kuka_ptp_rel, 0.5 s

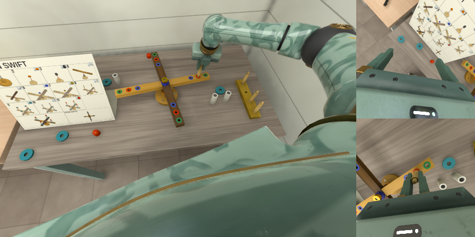R joints 69 51 -80 87 88 -83 -91, 540 -326 156, 25 -3 -97, -43 -90 -8, 15. L joints 67 81 -59 132 94 -104 -77, 418 384 333, 47 18 -86, 35 -94 -1, 110. Torso joints 420. Base. Camera 99 -25 638, 43 -18 -88, -39 -92 0

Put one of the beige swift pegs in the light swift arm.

R: PTP_REL {A1 -1.62, A2 -0.90, A3 -0.07, A4 -1.71, A5 -1.43, A6 2.25, A7 -1.18}
R: GRIP(0.0)
L: PTP_REL {A1 0.02, A2 -0.06, A3 0.00, A4 -0.04, A5 0.03, A6 -0.06, A7 0.01}
